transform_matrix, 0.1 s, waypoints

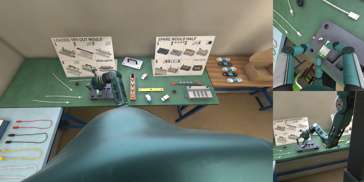R 516 187 65, 11 45 -89, -19 -87 -47, 54, tips 0 -34 152, 31 18 153, -31 18 153. Base. Camera 92 -15 746, 45 -11 -89, -24 -97 0
matrix: 0.976 -0.188 0.113 0.516 -0.219 -0.865 0.451 0.187 0.013 -0.465 -0.885 0.065; gripper: 0.054; thumb: 0.000 -0.034 0.152; index: 0.031 0.018 0.153; middle: -0.031 0.018 0.153
base: 0.000 0.000 0.000

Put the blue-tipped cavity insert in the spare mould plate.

matrix: 0.976 -0.192 0.107 0.516 -0.219 -0.865 0.452 0.187 0.006 -0.464 -0.886 0.067; gripper: 0.052; index: 0.030 0.017 0.152; middle: -0.030 0.017 0.152
